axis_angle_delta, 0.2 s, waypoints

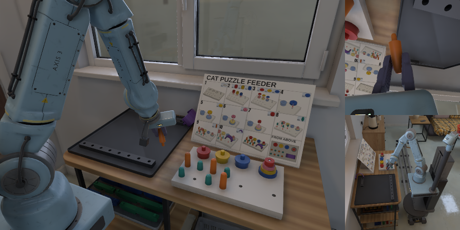R 435 -125 128, 42 -1 -91, -37 91 -18, 18. Base. Camera -156 -474 532, 81 39 -44, 42 -91 -3

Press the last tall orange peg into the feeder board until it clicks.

position: -0.7 -1.9 0.0; rotation: 0.66 -0.71 -0.24 3.1; gripper: 0.0
base: 0.0 0.0 0.0
